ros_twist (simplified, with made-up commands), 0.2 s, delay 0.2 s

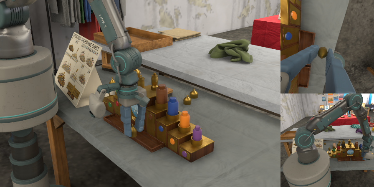R 316 -485 807, -1 0 -100, -99 -12 1, 26. Base. Camera -52 -1373 1340, 39 84 -38, 90 -43 -3

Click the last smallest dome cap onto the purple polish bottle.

twist: {linear: {x: 0.184, y: -0.142, z: 0.103}, angular: {x: -0.01, y: 0.03, z: -0.15}}
gripper: {position: 0.000}
cmd_vel: {linear: {x: 0.000, y: 0.000}, angular: {z: 0.00}}
